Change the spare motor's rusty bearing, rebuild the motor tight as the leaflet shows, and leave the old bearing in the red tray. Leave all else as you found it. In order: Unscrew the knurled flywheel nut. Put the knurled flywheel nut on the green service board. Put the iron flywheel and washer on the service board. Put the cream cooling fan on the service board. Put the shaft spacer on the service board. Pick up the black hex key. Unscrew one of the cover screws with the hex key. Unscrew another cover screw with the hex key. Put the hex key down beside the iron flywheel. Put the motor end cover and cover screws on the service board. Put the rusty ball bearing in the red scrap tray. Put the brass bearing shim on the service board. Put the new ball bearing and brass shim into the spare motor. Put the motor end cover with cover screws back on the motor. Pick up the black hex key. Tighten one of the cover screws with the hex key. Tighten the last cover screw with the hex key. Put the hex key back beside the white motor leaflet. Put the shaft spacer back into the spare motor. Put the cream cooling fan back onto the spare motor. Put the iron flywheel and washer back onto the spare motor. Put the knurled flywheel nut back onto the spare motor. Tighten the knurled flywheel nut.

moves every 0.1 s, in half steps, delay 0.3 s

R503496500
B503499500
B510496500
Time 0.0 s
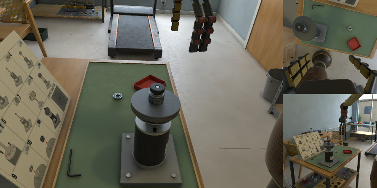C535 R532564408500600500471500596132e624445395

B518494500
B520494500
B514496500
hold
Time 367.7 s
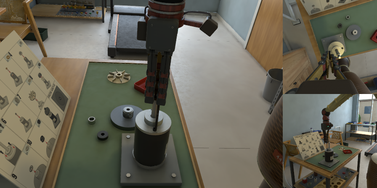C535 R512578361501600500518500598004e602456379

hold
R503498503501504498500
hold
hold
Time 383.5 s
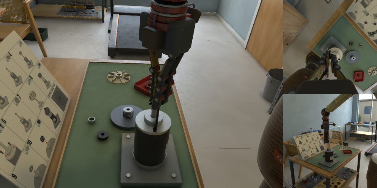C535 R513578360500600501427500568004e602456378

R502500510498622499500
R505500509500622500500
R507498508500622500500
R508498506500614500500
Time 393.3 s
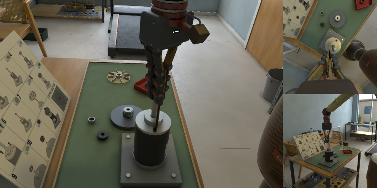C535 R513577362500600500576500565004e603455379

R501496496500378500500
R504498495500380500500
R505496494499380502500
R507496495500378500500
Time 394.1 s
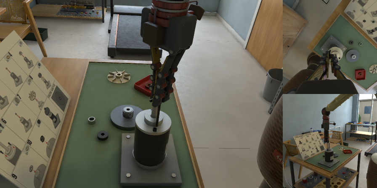C535 R513576360500600500422500563004e603455378

R510496503499378502500
R507496503499386502500
R505498504500428500500
hold
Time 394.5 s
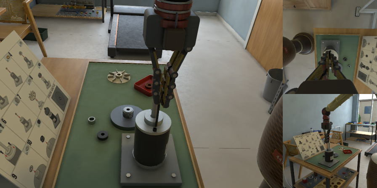C535 R514577359500600500401501490004e604455378

R502498501500496500500
hold
hold
R503496503
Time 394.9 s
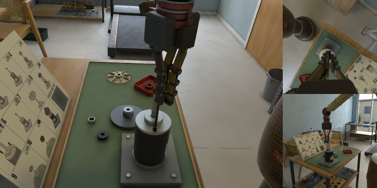C535 R515577360500600500420500440004e605455378

hold
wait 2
R502496504
hold
hold
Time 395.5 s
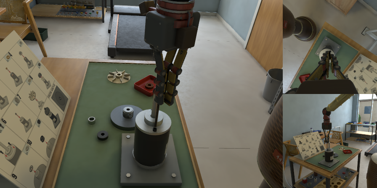C535 R515577360500600500420500440004e605454379

hold
R503504500500516500500
R500510500500538500500
R498508499500572500500
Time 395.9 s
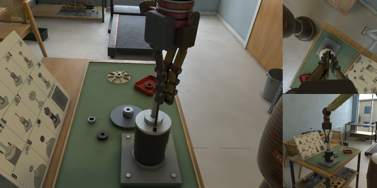C535 R515576360500600500420500440004e605454379

R496500499500604500500
R494498501500618500500
R495498503500622500500
R495498503499622502500
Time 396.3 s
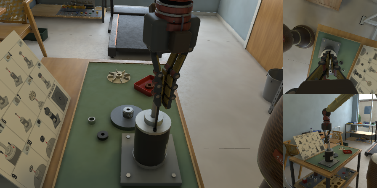C535 R515578359500600500403500474004e604455378

R496498505499622502500
R498498506500622500500
R498498509498622499500
R500498510500622500500
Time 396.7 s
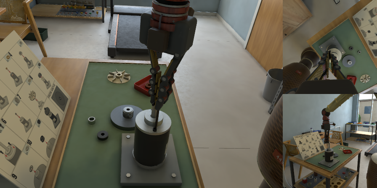C535 R513578360500600500419500559004e603456378

R501498508499622502500
R504498508499622502500
R505498509500622500500
R507498508500622500500
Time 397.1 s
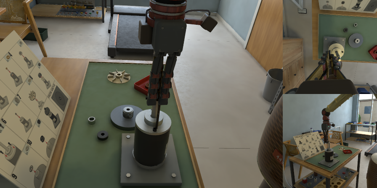C535 R512578361500600500485500599004e602456379

R505498507500614500500
R505498504500572500500
hold
R503498503500504500500
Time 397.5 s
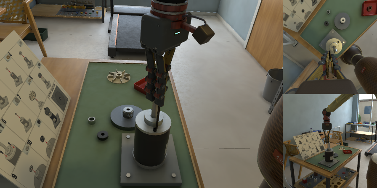C535 R513578362500600500576500565004e603456379

hold
hold
R504488501500490500500
R504478501500474500500
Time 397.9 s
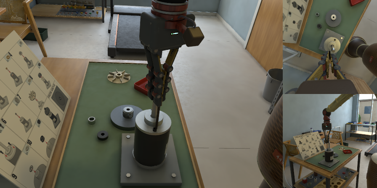C535 R513578363500600500588500548004e603455379

R503478500499446502500
R506488499500418500500
R506496499500406500500
R503498500500404500500
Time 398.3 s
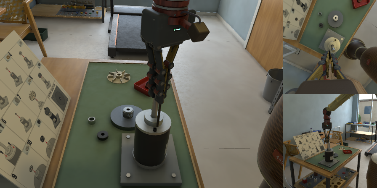C535 R514576363500600500581500559004e604455380

R504498501500402500500
R506496499500402500500
R507496501500402500500
R507496501500402500500
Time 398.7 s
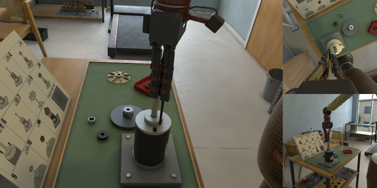C535 R514575362500600500525500597004e605454380

R506496499500402500500
R506496499500402500500
R506498499500402500500
R507498501500404500500
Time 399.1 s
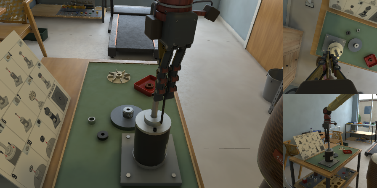C535 R515575362500600500454500589004e605454380

R507496501499404502500
R506496499499402502500
R506496499500402500500
R506498499502402501500
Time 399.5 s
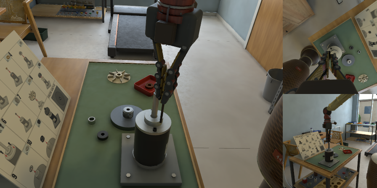C535 R516575362501600500407500537004e606454379

R506498499500406500500
R506496499500418500500
R504496501500450500500
hold
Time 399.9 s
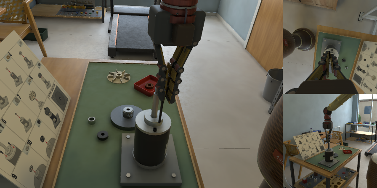C535 R517575361500600500403500475004e607453379

hold
R502496501499500502500
hold
hold
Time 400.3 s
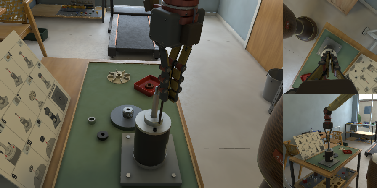C535 R518575361500600500420500440004e607453379

hold
R495502496
R489508491
R489512491
R492510494500506500500
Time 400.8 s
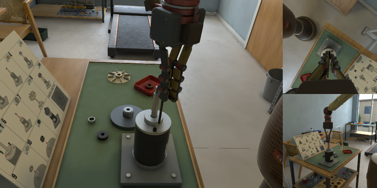C535 R517575361500600500420500439004e607453379

R495508496500544500500
R496506499500586500500
R493504499499608502500
R492504501499612502500
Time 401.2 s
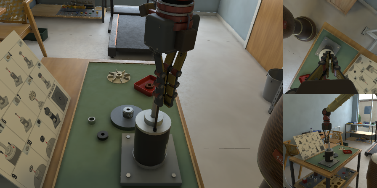C535 R515578359500600500419500441004e604455378

R492504504500612500500
R493502505500612500500
R495498506499612502500
R495498509499614502500
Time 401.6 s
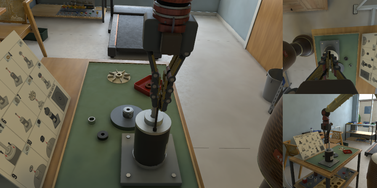C535 R513579358500600500400500508004e602456378

R497498510499614502500
R497498510499610502500
R499498507500584500500
R503498500500470500500
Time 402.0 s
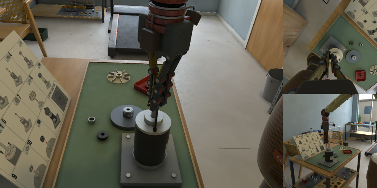C535 R512579359500600500437500578004e601457378

hold
hold
hold
hold
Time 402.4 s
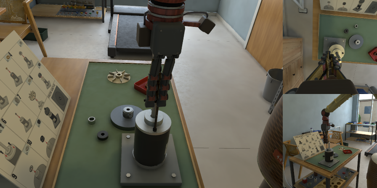C535 R511579360500600500483500599004e601457378

R502468501
R500442503500502500500
R491432511500514500500
R485458521500532500500
R471480539500560500500
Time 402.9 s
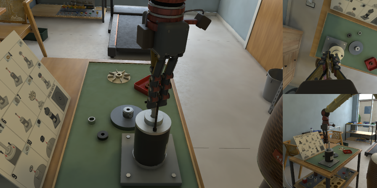C535 R512579360500600500460500592004e602456378

R463496555500582500500
R473502568498592499500
R490502576499596502500
R504502581500598503500
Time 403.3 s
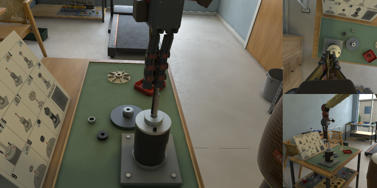C535 R509568363500600500476500597004e602455380

R510504580502596501500
R506512575500596500500
R500522570500596500500
R495534563501596498500
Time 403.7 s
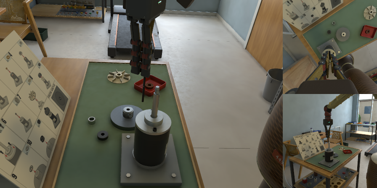C535 R504570379500600499551501586004e600455386

R493544559501596498500
R494552555502596501500
R491554552502596501500
R491554549502596501500
